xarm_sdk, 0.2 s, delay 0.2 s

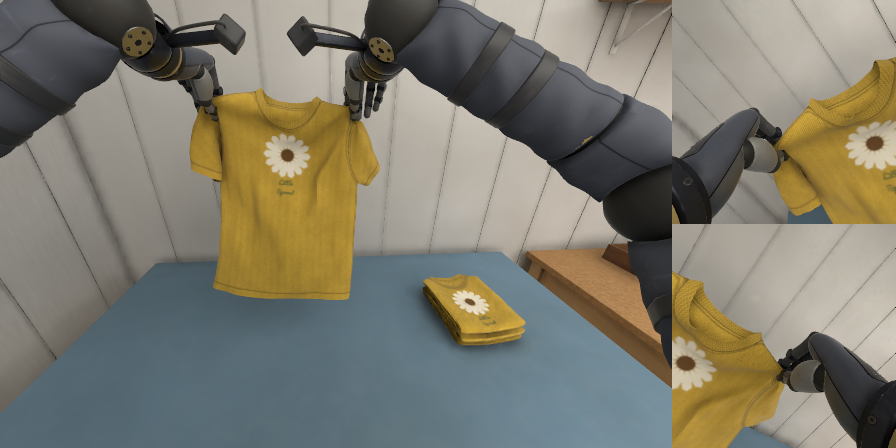R 659 -87 526, 61 0 -79, 79 0 61, 0, tips 14 46 124, 23 53 126, 4 45 124, -13 47 122, -28 49 110. L 658 161 526, 61 0 -79, -79 0 -61, 0, tips 10 -44 123, 22 -48 125, 4 -54 129, -12 -47 122, -28 -88 110. Base. Head -5 25. Camera 144 -8 538, 90 -8 -42, -9 -100 0
right.set_servo_cartesian([658.5, -86.5, 525.9, 142.6, 0.0, 90.3])
right.set_gripper_position(0)
right.move_thumb(13.6, 45.9, 124.0)
right.move_index(22.9, 52.6, 126.2)
right.move_middle(4.4, 44.7, 124.5)
right.move_ring(-12.9, 47.0, 121.6)
right.move_little(-27.5, 49.1, 109.6)
left.set_servo_cartesian([657.5, 161.4, 526.2, -142.6, 0.0, -89.9])
left.set_gripper_position(0)
left.move_thumb(10.4, -44.3, 122.6)
left.move_index(22.1, -47.5, 124.8)
left.move_middle(3.8, -54.0, 128.7)
left.move_ring(-12.1, -46.8, 122.0)
left.move_little(-27.8, -87.6, 109.7)
base.move(0.0, 0.0, 0.0)
head.move(-5.1, 25.0)

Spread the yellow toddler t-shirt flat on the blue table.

right.set_servo_cartesian([645.5, -87.0, 491.9, 145.7, 0.0, 90.3])
right.move_thumb(21.4, 86.1, 98.6)
right.move_index(18.2, 27.2, 113.1)
right.move_middle(5.3, 34.3, 117.7)
right.move_little(-27.7, 49.9, 109.5)
left.set_servo_cartesian([644.2, 162.9, 492.4, -145.9, 0.2, -89.5])
left.move_thumb(20.6, -80.6, 100.0)
left.move_index(17.3, -24.4, 112.1)
left.move_middle(5.2, -35.0, 118.1)
left.move_ring(-12.2, -46.9, 122.1)
left.move_little(-26.9, -88.2, 109.6)
